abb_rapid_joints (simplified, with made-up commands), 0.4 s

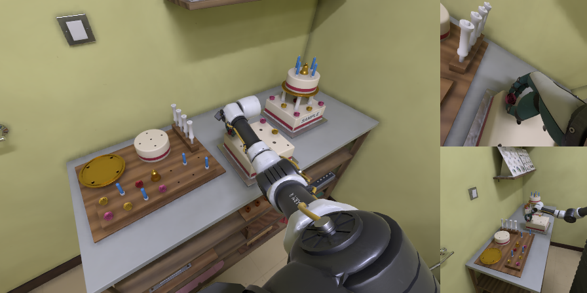R joints 35 34 57 23 -57 6, 564 -568 112, 3 -2 -100, 92 -39 3, 21, tips 15 29 124, 23 67 124, 6 63 125, -10 43 56, -22 42 51. Torso joints 451. Base. Head -41 44. Camera 54 -59 717, 54 -47 -70, -66 -76 0
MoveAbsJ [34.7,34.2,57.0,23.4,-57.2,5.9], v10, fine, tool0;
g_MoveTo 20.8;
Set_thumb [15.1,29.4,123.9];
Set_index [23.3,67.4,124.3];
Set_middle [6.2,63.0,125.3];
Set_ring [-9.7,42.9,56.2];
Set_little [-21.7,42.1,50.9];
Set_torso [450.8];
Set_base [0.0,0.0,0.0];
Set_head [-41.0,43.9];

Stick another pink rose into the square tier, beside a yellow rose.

MoveAbsJ [34.6,34.2,56.9,23.3,-57.1,5.9], v10, fine, tool0;
g_MoveTo 31.0;
Set_thumb [15.0,23.8,123.7];
Set_index [23.8,70.3,124.2];
Set_middle [6.2,68.5,125.4];
Set_ring [-9.8,42.8,56.2];
Set_little [-21.4,42.1,50.9];
Set_base [-0.1,0.2,0.0];
Set_head [-40.9,43.9];
